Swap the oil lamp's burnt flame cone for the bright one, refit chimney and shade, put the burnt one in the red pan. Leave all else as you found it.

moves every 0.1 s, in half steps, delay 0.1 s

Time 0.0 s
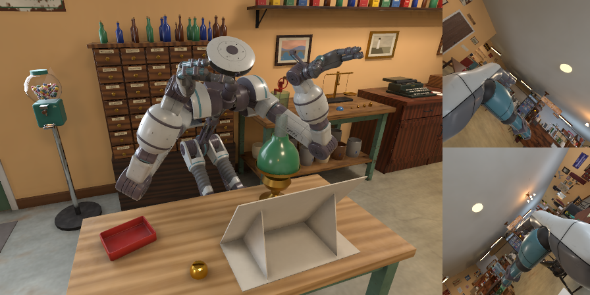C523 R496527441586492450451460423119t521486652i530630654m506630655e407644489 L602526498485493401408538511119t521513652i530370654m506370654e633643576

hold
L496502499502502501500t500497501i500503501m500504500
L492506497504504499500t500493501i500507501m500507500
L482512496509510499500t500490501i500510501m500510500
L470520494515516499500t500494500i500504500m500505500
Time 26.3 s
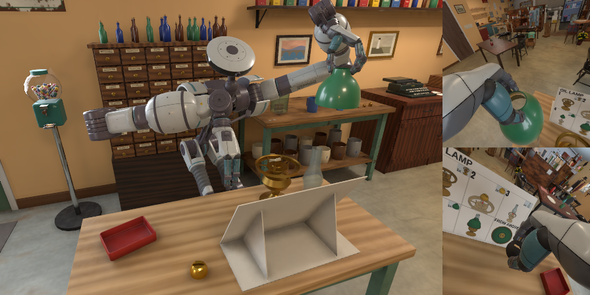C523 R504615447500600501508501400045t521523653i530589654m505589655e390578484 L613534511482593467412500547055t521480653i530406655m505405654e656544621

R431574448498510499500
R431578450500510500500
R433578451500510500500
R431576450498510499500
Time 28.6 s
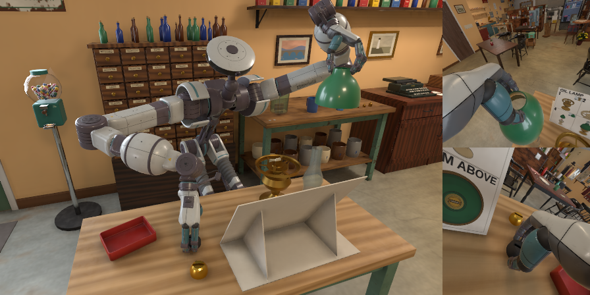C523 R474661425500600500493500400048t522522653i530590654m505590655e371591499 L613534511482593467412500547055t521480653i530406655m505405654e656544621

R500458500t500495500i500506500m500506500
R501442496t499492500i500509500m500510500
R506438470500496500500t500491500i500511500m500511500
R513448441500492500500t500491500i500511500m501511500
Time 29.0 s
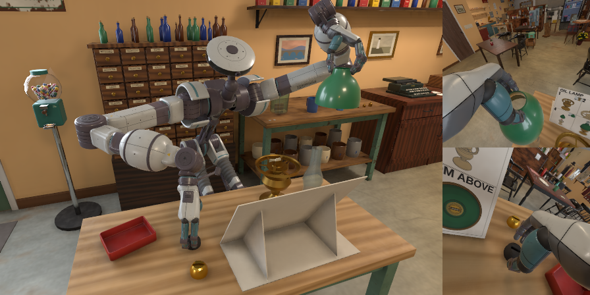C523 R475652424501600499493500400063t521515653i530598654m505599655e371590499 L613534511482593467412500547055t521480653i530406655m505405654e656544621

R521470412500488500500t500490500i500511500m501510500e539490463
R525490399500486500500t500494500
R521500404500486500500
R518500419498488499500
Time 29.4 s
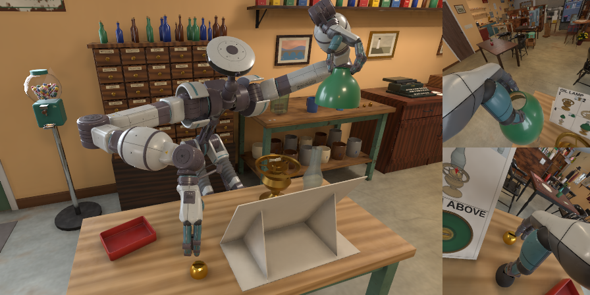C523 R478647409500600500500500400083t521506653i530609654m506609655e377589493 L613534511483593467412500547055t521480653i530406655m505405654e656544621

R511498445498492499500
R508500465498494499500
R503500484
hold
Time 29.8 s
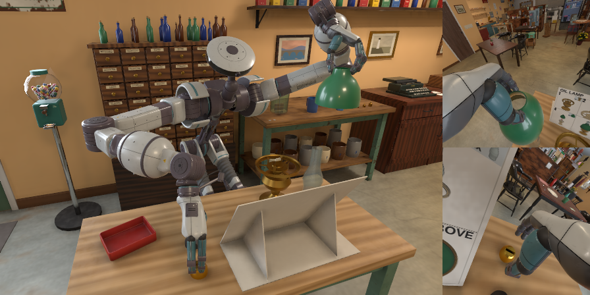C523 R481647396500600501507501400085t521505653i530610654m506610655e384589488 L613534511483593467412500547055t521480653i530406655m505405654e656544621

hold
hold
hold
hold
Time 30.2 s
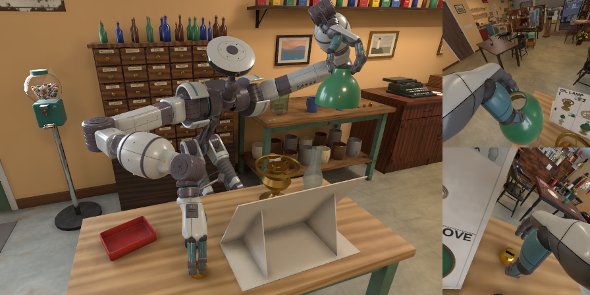C523 R481647395500600500507500400085t521505653i530610654m506610655e384589488 L613534511483593467412500547055t521480653i530406655m505405654e656544621

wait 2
R500506500t500504500i500495500m500497500
R500516500t500505500i500494500m500495500
R499532502t500505500i500494500m500495500
R499542502500502500500t500504500i500494500m500495500
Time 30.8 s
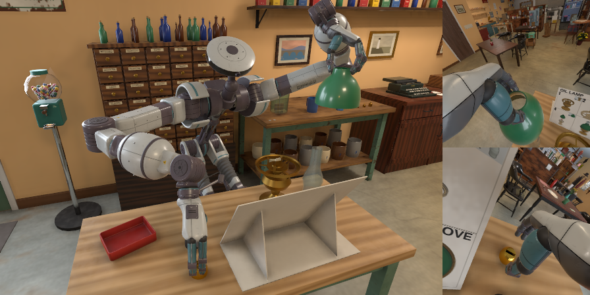C523 R481649395500600500507500400078t522508653i530606654m506608655e384590488 L613534511482593467412500547055t521480653i530406655m505405654e656544621

R499550502t500504500i500494500m500495500e500506500
R500548500t500504500i500495500m500495500e500504500
R499536502t500504500i500495500m500495500
R499524502t500504500i500495500m500495500
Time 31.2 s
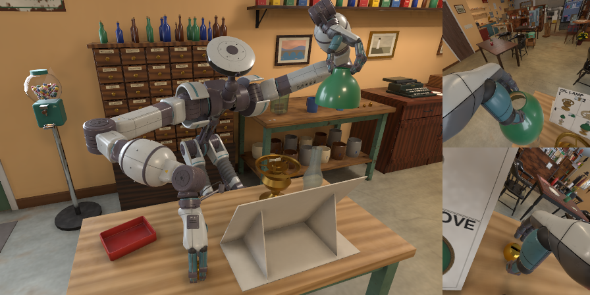C523 R481658396500600500507500400067t522513653i530599654m506601655e384591488 L613534511483593467412500547055t521480653i530406655m505405654e656544621

Rt500504500i500495500m500495500
Rt500504500i500495500m500495500
Rt500504500i500496500m500494500
Rt500504500i500496500m500495500
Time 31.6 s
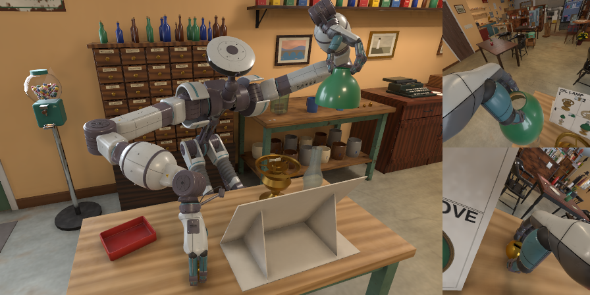C523 R481661396500600500507500400056t522518653i530593654m506595655e384592488 L613534511483593467412500547055t521480653i530406655m505405654e656544621

Rt500504500i500496500m500494500
Rt500505500i500496500m500494500
Rt500501500i500501500m500499500
Rt500506499i500498500m500499499
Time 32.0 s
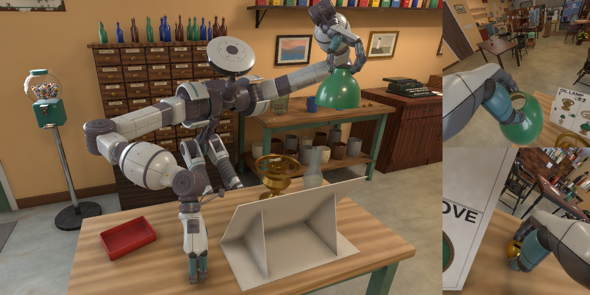C523 R481661396500600500507500400048t522521654i530589655m506588655e384592488 L613534511482593467412500547055t521480653i530406655m505405654e656544621

Rt500512498i500494499m500497498
Rt501515498i500491498m500495498
hold
Rt501515498i500490498m500493499
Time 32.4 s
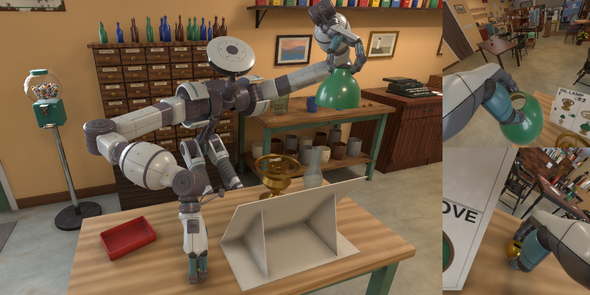C523 R481661396500600500507500400046t522523653i530589654m506589654e384592488 L613534511482593467412500547055t521480653i530406655m505405654e656544621

hold
R500500500
hold
R500494500
R500484500
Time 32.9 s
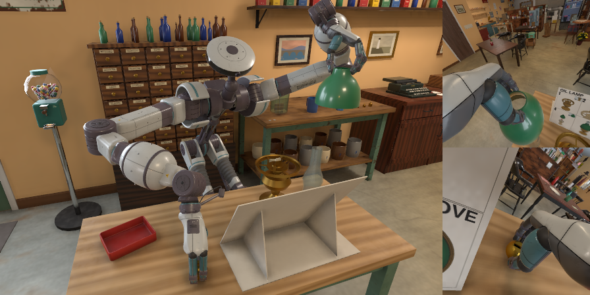C523 R481661396500600500507500400045t522522653i530588654m506588655e384592488 L613534511482593467412500547055t521480653i530406655m505405654e656544621

R499464504
R499440510
R500420525500498500500
R502410549500496500500
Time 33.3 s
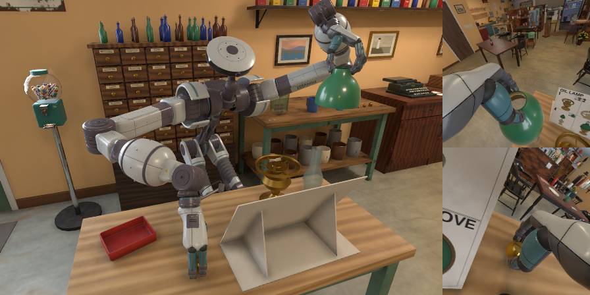C523 R481654396500600500507500400046t522522653i530588654m506588655e383591488 L613534510482593467412500547055t521480653i530406655m505405654e656544621

R501412568e473476522
R500414578500496500500
R503416582502494501500
R500418583502494501500
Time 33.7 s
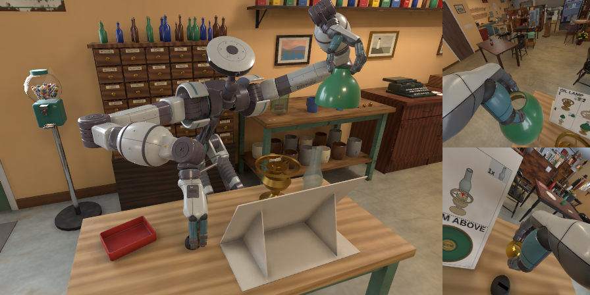C523 R481637409501600499509499400045t522522653i530588654m506588655e378587493 L613534511482593467412500547055t521480653i530406655m505405654e656544621

R507420583
R512424585502496501500
R526428588502494501500
R536434589502494501500e510480491
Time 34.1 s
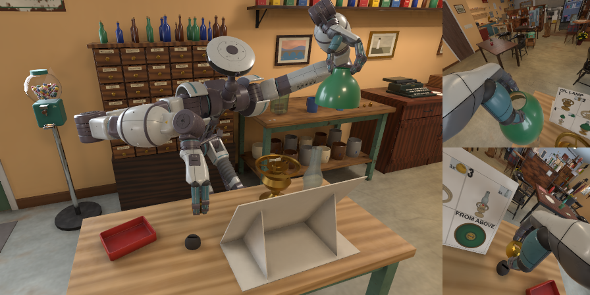C523 R483619428501600499513499401045t522522653i530588654m506588655e373584497 L613534511482593467412500547055t521480653i530406655m505405654e656544621

R551444588504494501500e524476481
R564454584504494501500e539474469
R576466580502494501500e551474459
R585476577502494501500e564474451
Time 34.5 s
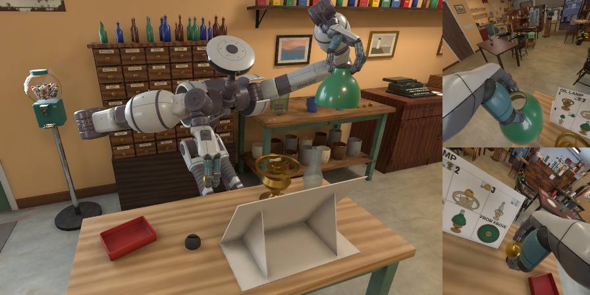C523 R492609443501600499516499401045t522522653i530588654m506588655e377580494 L613534511483593467412500547055t521480653i530406655m505405654e656544621

R594484571502494501500e573474445
R597494568502494501500e586472443
R598498564502494501500
R599500563
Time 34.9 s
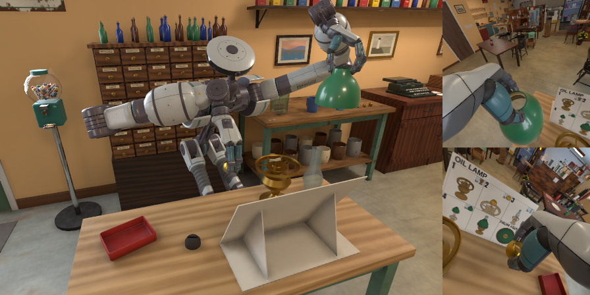C523 R510605458501600499520499402045t522522653i530588654m506588655e391575484 L613534511483593467412500547055t521480653i530406655m505405654e656544621

R599500561500496500500
R599500563500494500500e605474455
R597500562502494501500e607468462
R597498562502494501500
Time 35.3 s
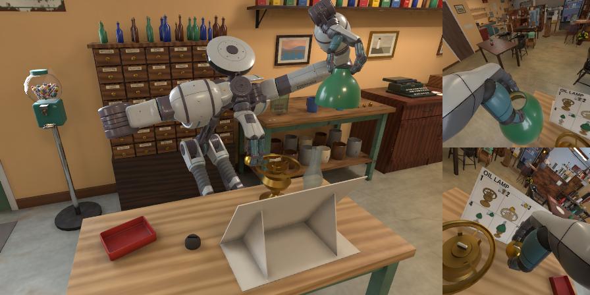C523 R530606470500600499523499403045t522522653i530588654m506588655e412571474 L613534510483593467412500547055t521480653i530406655m505405654e656544621

R592498558501496498500
R581500552501496498500
R561500538e572486487
R539500527500498500500e553484495
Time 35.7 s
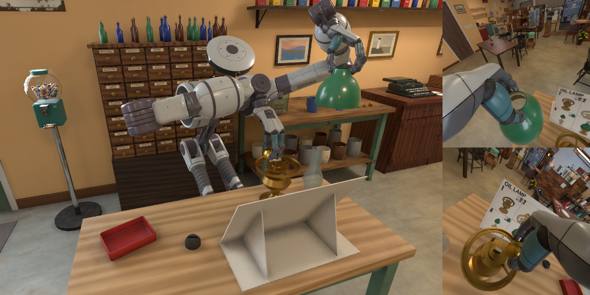C523 R548605482500600500526500404045t522522653i530588654m506588655e434566468 L613534511483593467412500547055t521480653i530406655m505405654e656544621

R521498514
R508498507
hold
hold
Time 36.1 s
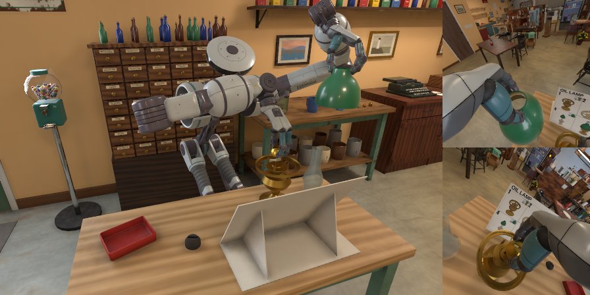C523 R554605486500600500527500404045t522522653i530588654m506588655e441564467 L613534511482593467412500547055t521480653i530406655m505405654e656544621

hold
hold
R503506499
R508516496
R508524496
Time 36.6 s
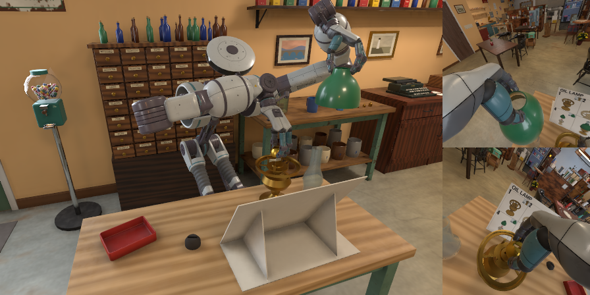C523 R554606486500600500527500404045t522522653i530588654m506588655e441565467 L613534511483593467412500547055t521480653i530406655m505405654e656544621

R505528498
R502526501
R499522502
R500518500
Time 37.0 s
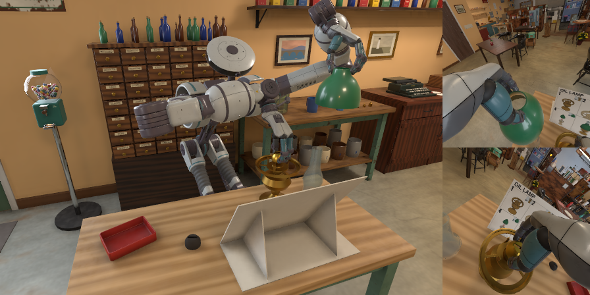C523 R555612485500600500527500404045t522522653i530588654m506588655e442568466 L613534510482593467412500547055t521480653i530406655m505405654e656544621

R498518499
R500518500
R500518500
R500518500e500502500
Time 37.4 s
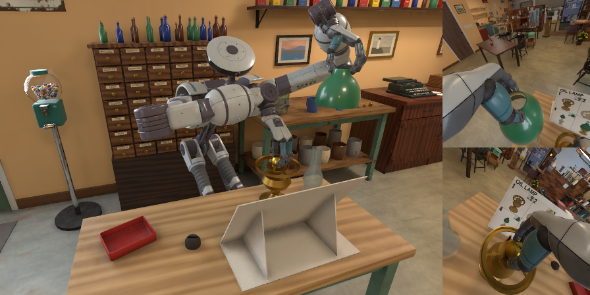C523 R555615485500600500527500404045t522522653i530588654m506588655e442570466 L613534511482593467412500547055t521480653i530406655m505405654e656544621

R499518502
R499514502
R498514499500502500500
hold
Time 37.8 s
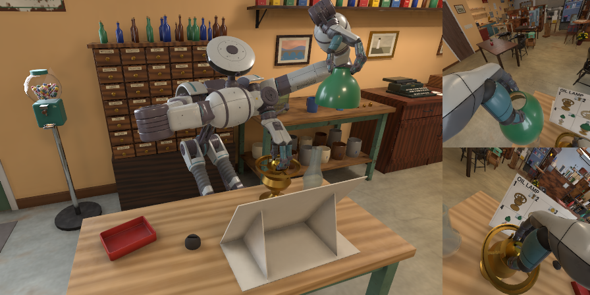C523 R555619485500600500527500404045t522522653i530588654m506588655e442571466 L613534511483593467412500547055t521480653i530406655m505405654e656544621

hold
R500506500
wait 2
Rt501508499i499496499m500497499
R498508499t501500500i500499500m500499500
Rt500499500i500501500m500501500
R498504499 L500498500
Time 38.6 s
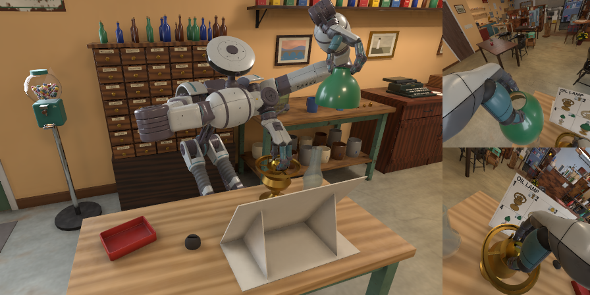C523 R555619485500600500526500404047t522520653i530588654m506588655e442571466 L613534511482593467412500547055t521480653i530406655m505405654e656544621

R500494500t499500500i500502500m500502500
R500482500t500499500i500502500m500502500
R500460500t500496500i500506500m500506500
R502444501t500492500i500509500m500510500
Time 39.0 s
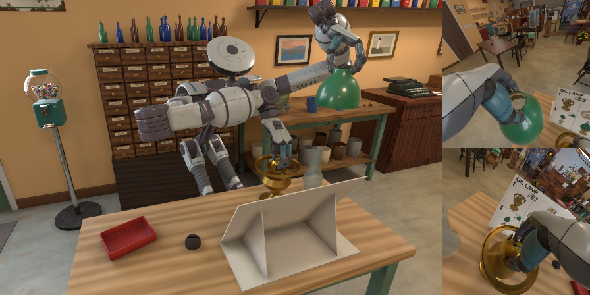C523 R555617485500600500526500404051t522520653i530590654m506591655e442571466 L613534510482593467412500547055t521480653i530406655m505405654e656544621

R513440507503496492500t500491500i500511500m500512500e498472506
R525450513506494483500t500491500i500512501m500512500
R539474520509492474500t500492500i500510501m500510500
R548504526511490470500t500496500i500506500m500506500
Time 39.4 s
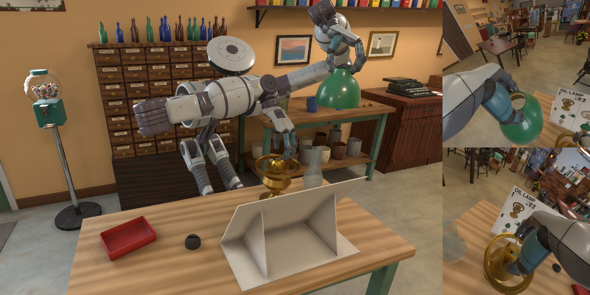C523 R561605488510599504530501405078t522508653i530606655m506607655e442567466 L613534511483593467412500547055t521480653i530406655m505405654e656544621

R552522527512490466500
R554526528515488465500e485552495
R554524528515488465500
R554522528513490464500
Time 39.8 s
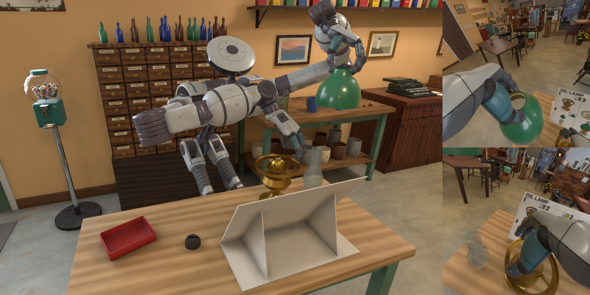C523 R571609493529595513537502407082t522506653i530609655m506609655e441574465 L613534510482593467412500547055t521480653i530406655m505405654e656544621

R548522526511490468500
R539520520510492472500
R529514514507494479500
R518510509505496487500
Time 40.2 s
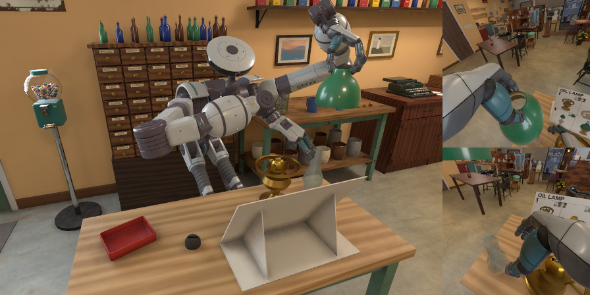C523 R581613498547586522543500410082t521506653i530609655m506609655e440587465 L613534511482593467412500547055t521480653i530406655m505405654e656544621

R507504505503498492500
hold
R499500502
Re500496500
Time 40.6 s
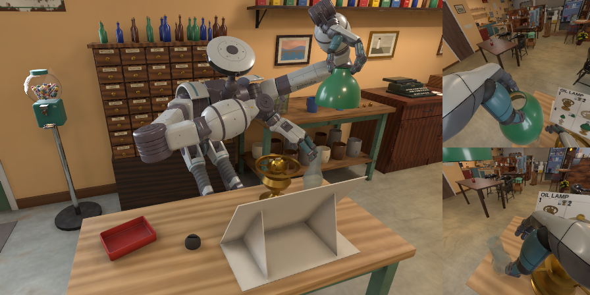C523 R582613499549584523544500410082t521506653i530609655m506609655e440589465 L613534511482593467412500547055t521480653i530406655m505405654e656544621

hold
hold
hold
R504502501t500502500i500498500m500498500
R512508502t500505500i500495500m500495500
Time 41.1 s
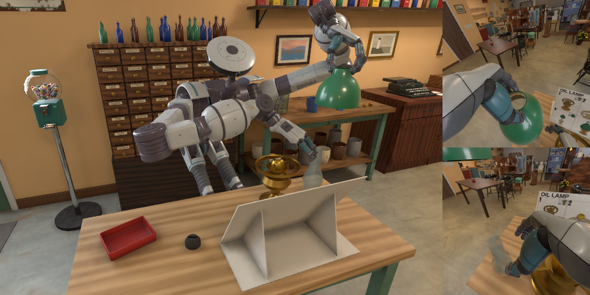C523 R583613499549584524544500410082t521507653i530609655m506609655e440588465 L613534511482593467412500547055t521480653i530406655m505405654e656544621

R523518506t500505500
R535526510t500505500i500495500m500495500
R547534517t500504500i500495500m500495500e553514495
R552538521t500504500i500495500m500495500e561516496
